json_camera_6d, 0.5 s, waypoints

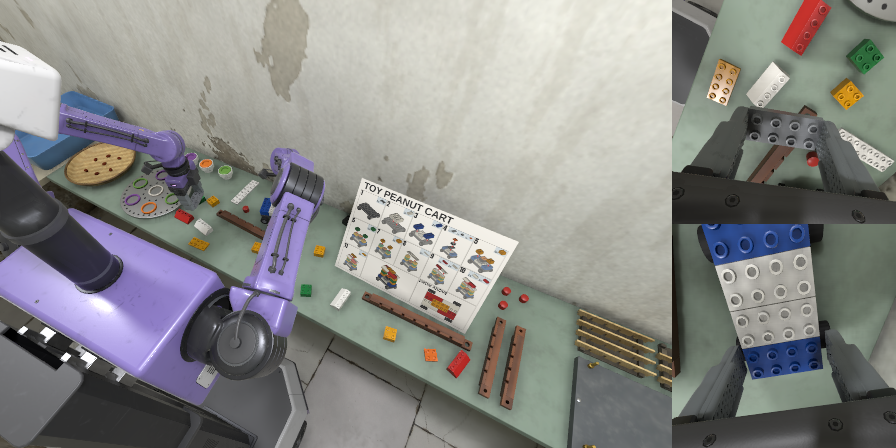R -148 -56 1108, 0 60 80, 15 -79 60, 74. L -455 -83 1030, 1 61 79, 14 -78 60, 63. Base. Camera 896, 0 -61 -79
{"right": {"position": [-0.148, -0.056, 1.108], "rotation": [-0.988, -0.123, 0.093, 0.154, -0.788, 0.596], "gripper": 0.074}, "left": {"position": [-0.455, -0.083, 1.030], "rotation": [-0.990, -0.111, 0.092, 0.144, -0.785, 0.603], "gripper": 0.063}, "base": [0.000, 0.000, 0.000]}

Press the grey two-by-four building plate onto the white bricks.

{"right": {"position": [-0.091, -0.067, 1.073], "rotation": [-0.971, 0.239, -0.032, -0.211, -0.778, 0.592], "gripper": 0.074}, "left": {"position": [-0.353, -0.089, 1.045], "rotation": [-0.990, -0.110, 0.093, 0.144, -0.783, 0.605], "gripper": 0.053}, "base": [0.000, 0.000, 0.000]}
